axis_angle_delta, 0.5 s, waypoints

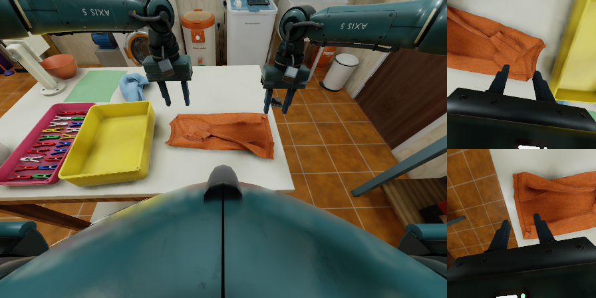R 493 -160 1010, -18 1 -98, -2 100 1, 46. L 508 137 1028, -10 -1 -100, -2 100 -1, 46. Base. Head 0 55. Camera 101 0 1356, 57 0 -82, 0 -100 0

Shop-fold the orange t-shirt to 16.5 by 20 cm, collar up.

right position: -4.0 0.1 -1.5; rotation: -0.11 -0.10 -0.99 33.4; gripper: 2.2
left position: -4.0 -0.9 -3.2; rotation: 0.06 -0.46 -0.88 6.1; gripper: 3.6
base: 0.0 0.0 0.0
head: -0.1 0.0
